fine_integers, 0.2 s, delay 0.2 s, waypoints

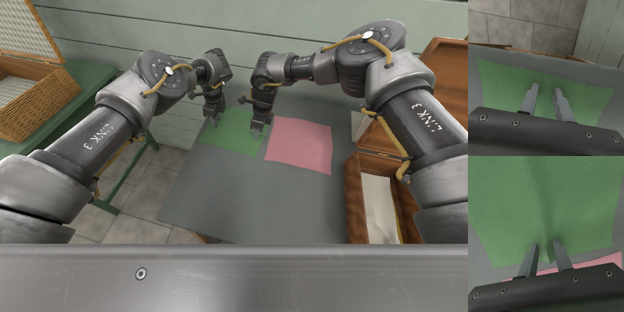R 604 -99 14, 0 1 -100, 94 -35 0, 29. L 668 80 13, 1 0 -100, 94 -34 0, 29. Base. Head 0 57. Camera 118 0 585, 54 0 -84, 0 -100 0
60368,-9913,1352,-25745,-17956,-81,2881,66774,7975,1350,-25699,-18069,-110,2858,0,0,0,6,9988

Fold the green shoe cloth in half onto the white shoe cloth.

60408,-9908,948,-25759,-17960,-37,2285,66876,7936,952,-25746,-18046,-34,2264,-1,0,13,6,9982
